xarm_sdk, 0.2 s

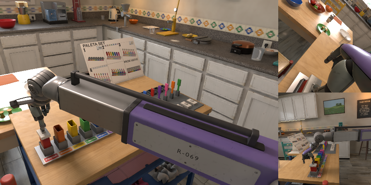R 759 300 119, -2 0 -100, 100 3 -2, 37, tips 15 10 121, 15 86 122, 6 36 87, -9 31 78, -18 32 70. Base. Camera 39 409 589, 68 -57 -46, -62 -78 4
arm.set_servo_cartesian([758.8, 300.0, 118.9, -178.7, -0.1, 91.5])
arm.set_gripper_position(334)
arm.move_thumb(15.3, 9.6, 121.1)
arm.move_index(15.3, 86.2, 122.4)
arm.move_middle(5.9, 36.2, 86.5)
arm.move_ring(-8.6, 31.4, 78.5)
arm.move_little(-18.4, 32.4, 70.5)
base.move(0.0, 0.0, 0.0)

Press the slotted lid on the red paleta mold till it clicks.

arm.set_servo_cartesian([757.7, 289.9, 136.8, -179.9, 0.1, 91.5])
arm.set_gripper_position(350)
arm.move_thumb(15.1, 8.1, 122.2)
arm.move_index(15.2, 87.1, 122.9)
arm.move_ring(-8.6, 31.2, 77.2)
arm.move_little(-18.1, 32.5, 70.6)
base.move(0.0, 0.1, 0.0)
